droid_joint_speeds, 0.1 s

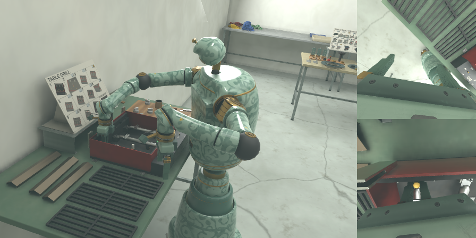R joints 91 13 -101 61 116 -90 96, 586 -94 57, 0 0 -100, -35 -94 0, 16. L joints 118 83 -100 119 138 -121 78, 384 399 236, -1 0 -100, 0 -100 0, 110. Torso joints 307. Base. Camera 619 1423 925, -24 -88 -42, -97 22 10

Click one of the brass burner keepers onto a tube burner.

[0.00, -0.01, 0.00, -0.02, 0.02, -0.02, 0.01, 0.71, 0.00, 0.00, 0.00, 0.00, -0.01, 0.01, -0.01, 0.00, 0.002, 0.000, 0.000, 0.00]
